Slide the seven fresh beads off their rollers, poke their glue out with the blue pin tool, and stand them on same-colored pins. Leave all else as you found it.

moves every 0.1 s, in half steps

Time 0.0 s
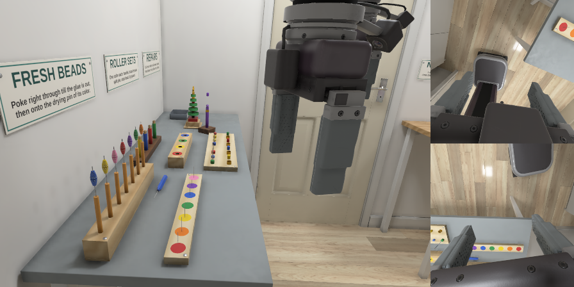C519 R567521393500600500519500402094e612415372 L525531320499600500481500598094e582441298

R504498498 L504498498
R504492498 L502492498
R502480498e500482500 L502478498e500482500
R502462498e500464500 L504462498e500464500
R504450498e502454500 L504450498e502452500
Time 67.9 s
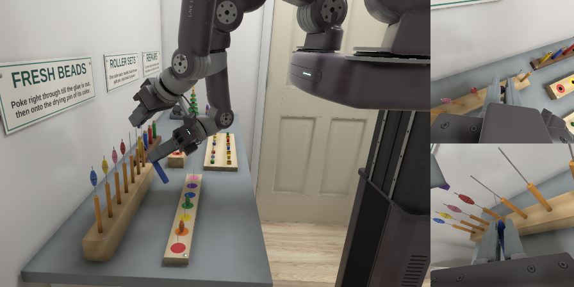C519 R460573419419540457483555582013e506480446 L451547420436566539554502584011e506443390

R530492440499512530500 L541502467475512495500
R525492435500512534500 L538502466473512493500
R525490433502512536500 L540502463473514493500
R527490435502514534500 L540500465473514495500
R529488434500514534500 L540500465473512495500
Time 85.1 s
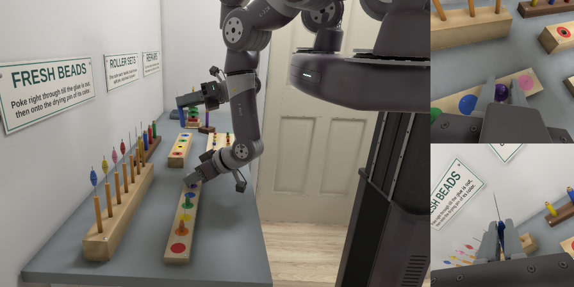C519 R471544463404525487503554584013e514462475 L483596436433561541552499585025e518492417

L502484498
L502468496
R501500492500500498500 L499450494
R500506482500498498500 L493436489
R495520458499492494500 L477434474502500500500
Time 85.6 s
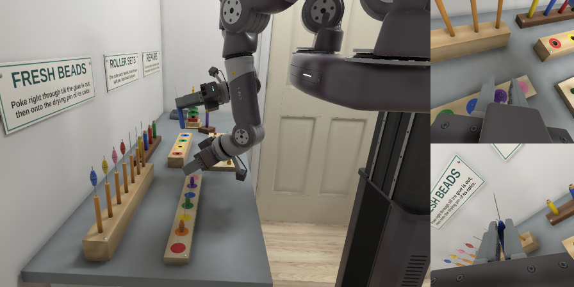C519 R471545461404526486502554584013e513463473 L482584435433562542552499585025e517482416

R491534437501486492500 L461442456
R485544417501482488500 L448448443
R486548407500480486500 L441452438
R488550405498478486500 L441454438500500500500
R488550407498478486500 L443454438500500498500
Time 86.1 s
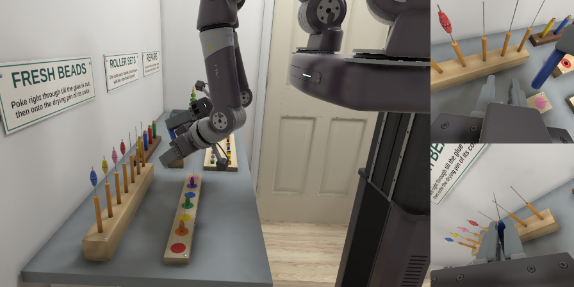C519 R467558438411535470494555583013e509468458 L467571420433562542552498585025e505468399

R488550407498478486500 L443454438
R488548409500478486500 L443456438
R484548411501480488500 L444458444502500500500
R479544418499484488500 L448464451
R469534435499488492500 L458476468
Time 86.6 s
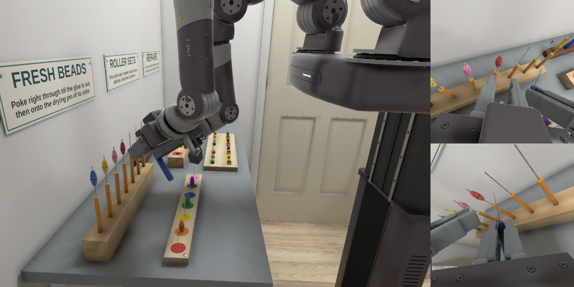C519 R461571415422544456486557581013e507475443 L453561405434562543552498585025e498457380

R463524452 L470486487
R467516471500498498500 L480492500500498500500
R474508485 L488496503
R487502493
L502498502
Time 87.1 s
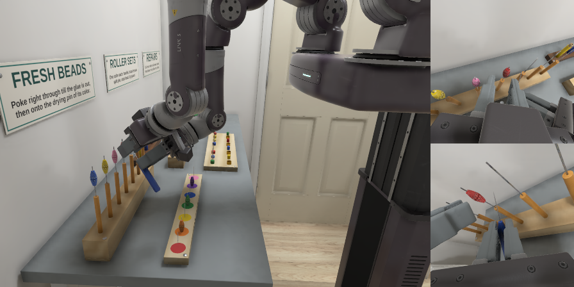C519 R455574409423545454485557581013e506479439 L448560404434562542552497586025e498456378

hold
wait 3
R500498502 L502498502
R500498504
L502498502
hold
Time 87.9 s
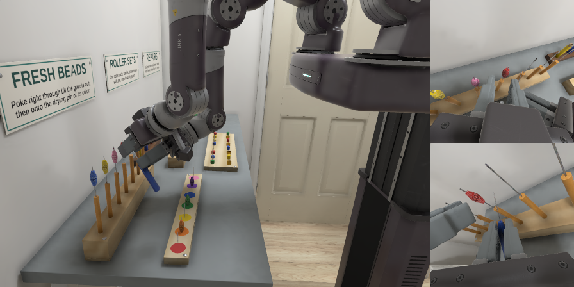C519 R454574410423545454485557581013e506479439 L449560405434562542552497586025e498456378

hold
hold
R488498501 L491498507
R476498501502498500500 L479498514
R468500501 L472500517
R468500499 L474500517
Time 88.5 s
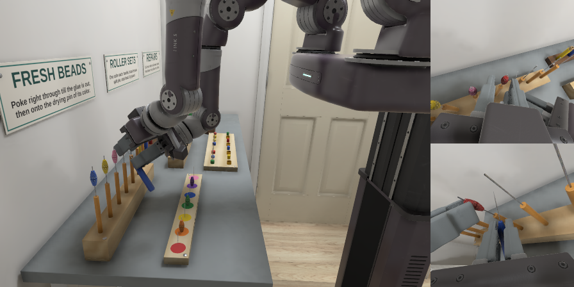C519 R450574410424545454484556581013e505479440 L445560407434562542552497586025e498457380

R475498497 L479498512
R487496493 L489496507
R497498494
L500498500
R498498496
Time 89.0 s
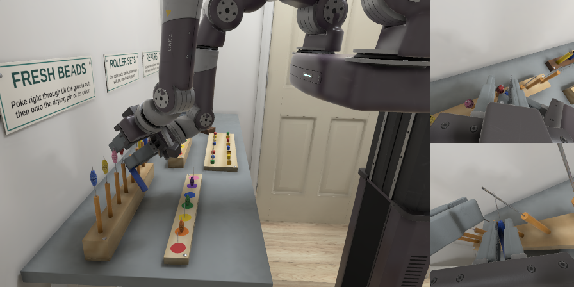C519 R447574409424546454485556581013e505480440 L442560409434562542552497586025e497458381

hold
hold
L502498500500502500475
hold
L502498500500500500500
